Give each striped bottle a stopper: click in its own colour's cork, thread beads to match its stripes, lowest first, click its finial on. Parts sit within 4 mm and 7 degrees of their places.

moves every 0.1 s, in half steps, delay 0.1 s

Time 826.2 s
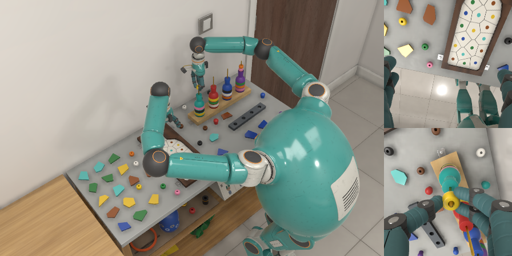C546 R495808619499600500466500594012t500487645i512515646m488516646e569758621 L460796532501600500566500575126t500575645i512426647m488426647e458751458

R500540502
R500534500
R500518500
R500506500
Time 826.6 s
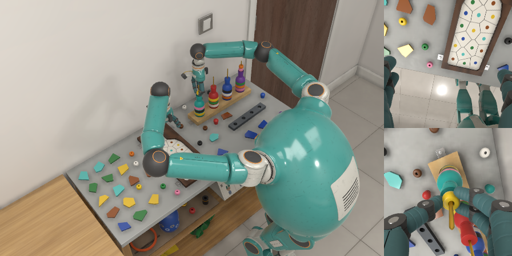C546 R495816619500600500466500594012t500487645i512515646m488516646e570763623 L460796532501600500566500575126t500575645i512426647m488426647e458751458

hold
hold
Rt500507498i500493498m500493498
Rt500502499i500498499m500498499
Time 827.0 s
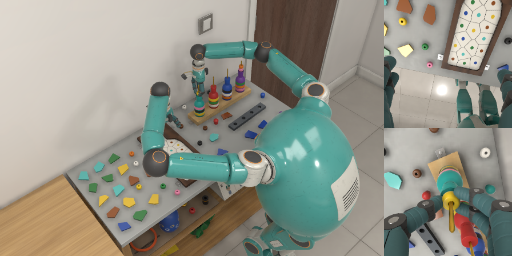C546 R495816619499600500466500594012t500486645i512515646m488516646e570763623 L460796532501600500566500575126t500575645i512426647m488426647e458751458

Rt500499500i500501500m500501500
R498496500t500498499i500502500m500502500
R498478500t500498500i500503500m500503500e497482495
R498454500500502500500t500497500i500504500m500504500
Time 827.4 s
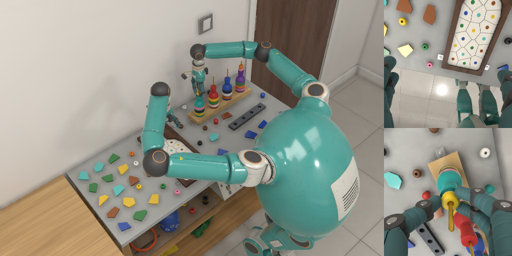C546 R495814619500600500466500594017t500484645i512517646m488518646e569761622 L460796532501600500566500575126t500575645i512426647m488426647e458750458

R499428498500504500500t500487500i500513500m500513500
R499416498500506500500i500510500m500510500
R499426498500506500500t500490500
R499448498
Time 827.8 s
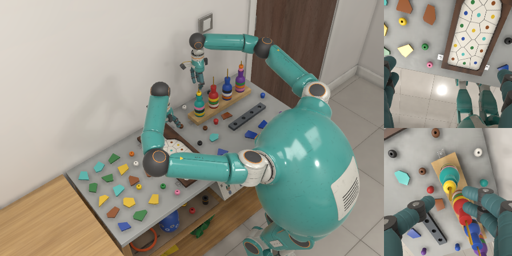C546 R494798619499600500470500595039t500472645i512528646m488529646e568754620 L460796532501600500566500575126t500575645i512426647m488426647e458750458

R498474500
hold
hold
hold
B500502501
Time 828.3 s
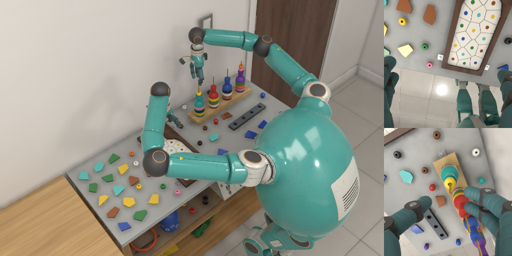C546 R494794619499600500470500595041t500470645i512528646m488529646e567752619 L460796532501600500566500575126t500575645i512426647m488426647e458750458

B500506502
B501510503
B502514504
B503517505
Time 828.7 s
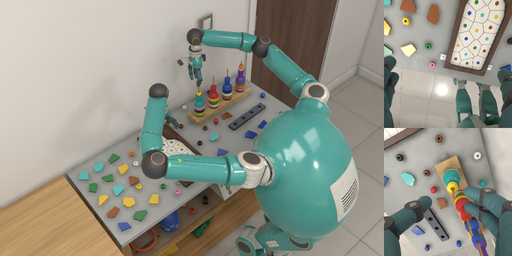C546 R490794615499600500469500595041t500470645i512528646m488529646e563752616 L457796528501600500566500575126t500575645i512426647m488426647e456750454

B503520506
B503524507
B503527508
B504530509
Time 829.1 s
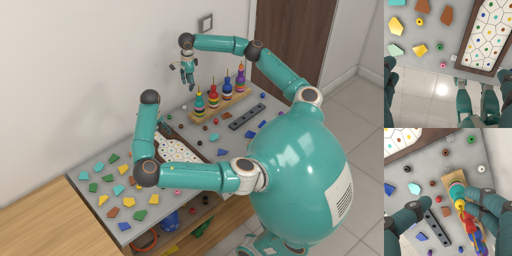C546 R482794608499600500467500595041t500470645i512528646m488529646e556752611 L450796520501600500564500576126t500575645i512426647m488426647e451750447

B504532509
B504534510
B504535511
B505536511
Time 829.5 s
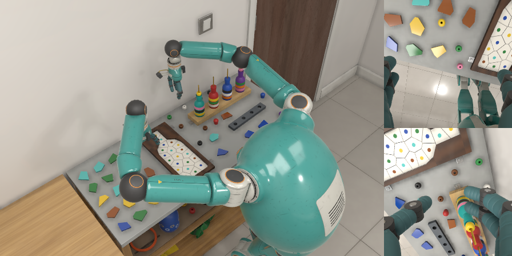C546 R465794593499600500464500593041t500470645i512528646m488529646e539752597 L437796504501600500562500579126t500575645i512426647m488426647e439750430

B505537511
B505538511
B505538511
B504537511
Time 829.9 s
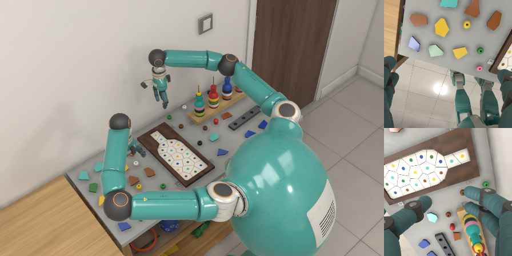C546 R450794577499600500461500592041t500470645i512528646m488529646e523752584 L424796488501600500559500581126t500575645i512426647m488426647e429750414

B504536511
B504535510
B504534510
B504532510
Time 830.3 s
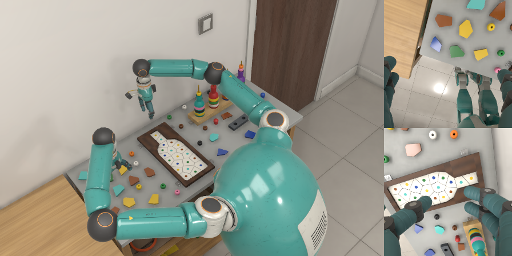C546 R437794564499600500458500591041t500470645i512528646m488529646e512752574 L414796474501600500557500582126t500575645i512426647m488426647e423750402

B504529509
B504526507
B503523506
B502519506
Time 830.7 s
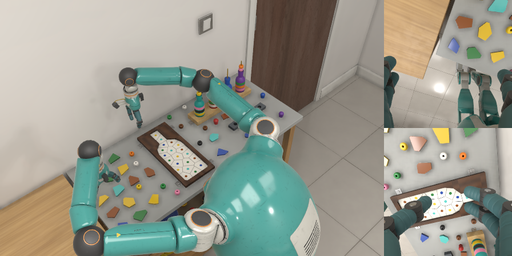C546 R426794552499600500456500590041t500470645i512528646m488529646e500752563 L405796461501600500555499584126t500575645i512426647m488426647e415750388

B502516505
B502512504
B501509503
B501505502
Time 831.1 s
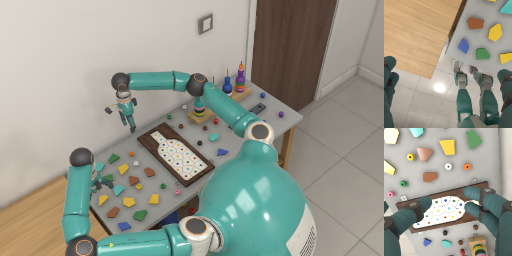C546 R420794545499600500455500589041t500470645i512528646m488529646e493752557 L401796454501600500553499585126t500575645i512426647m488426647e411750381

hold
hold
hold
hold
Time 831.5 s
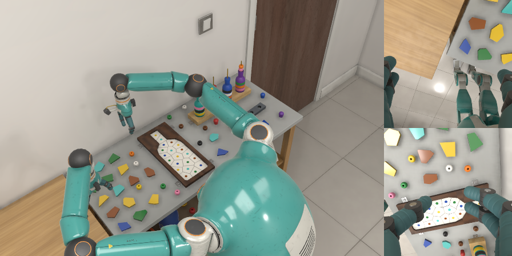C546 R420794544499600500455500589041t500470645i512528646m488529646e492752556 L400796453501600500553500585126t500575645i512426647m488426647e411750379

hold
R498522500500502500500
R496548499500504500500
R494574499500506500500
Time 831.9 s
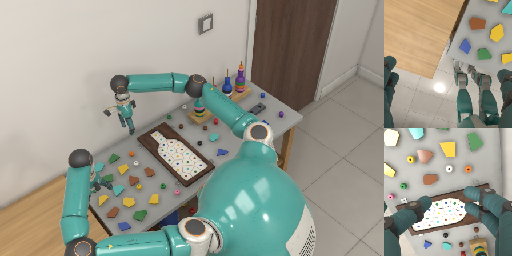C546 R419799544499600500456500590041t500470645i512528646m488529646e492755557 L400796453501600500553500585126t500575645i512426647m488426647e411750379

R495590497500506500500
R495598497500508500500
R493600496500508500500e495544503
R493600496500508500500
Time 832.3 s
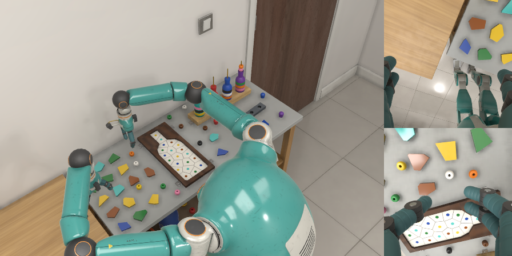C546 R418820543500600500461500592041t500470645i512528646m488529646e491765558 L400796453501600500553500585126t500575645i512426647m488426647e411750379

R493600496500508500500
R493600496500506500500
R494592499500506500500
R498572500
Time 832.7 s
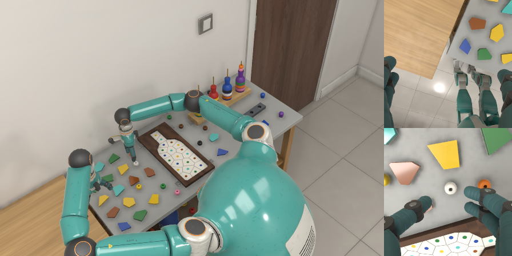C546 R417842543500600500466500594041t500470645i512528646m488529646e489776557 L400796453501600500553500585126t500575645i512426647m488426647e411750379

R500550500
R500524500
R500508500
hold
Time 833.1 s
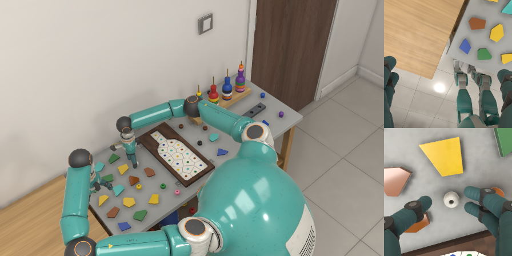C546 R417849543500600500466500594041t500470645i512528646m488529646e489780556 L400796453501600500553500585126t500575645i512426647m488426647e411750379

hold
hold
R500498500
R500496500
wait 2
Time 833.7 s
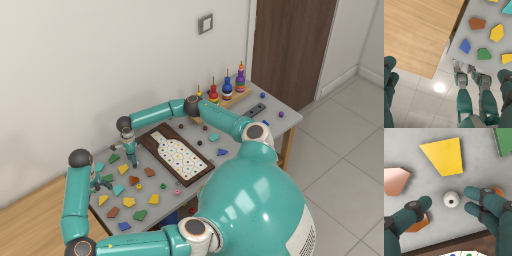C546 R417848543500600500466500594041t500470645i512528646m488529646e489780557 L400796453501600500553500585126t500575645i512426647m488426647e411750379

hold
R507506506e506494508
R514510509
R513514507500502500500
R507516504
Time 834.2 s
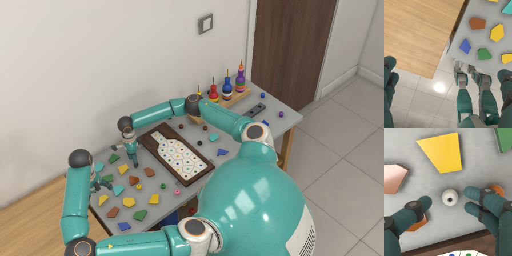C546 R418850544500600500466500594041t500470645i512528646m488529646e490779558 L400796453501600500553500585126t500575645i512426647m488426647e411751379

R504512501
hold
hold
R500506500t500503500i500497500m500497500
